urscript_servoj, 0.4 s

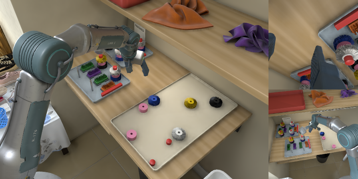R joints -19 30 87 14 43 -24, 653 263 119, 27 27 -93, -58 81 7, 63. Torso joints 25. Base. Camera 155 -412 816, 43 57 -70, 79 -61 -1
servoj([-0.3402, 0.5166, 1.5232, 0.2367, 0.7586, -0.4117])
rq_move(76)
set_torso([0.025])
set_base([0.000, 0.000, 0.0000])

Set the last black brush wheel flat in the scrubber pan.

servoj([-0.1345, 0.5387, 1.5610, 0.4263, 0.6925, -0.8155])
set_base([0.000, 0.000, 0.0001])
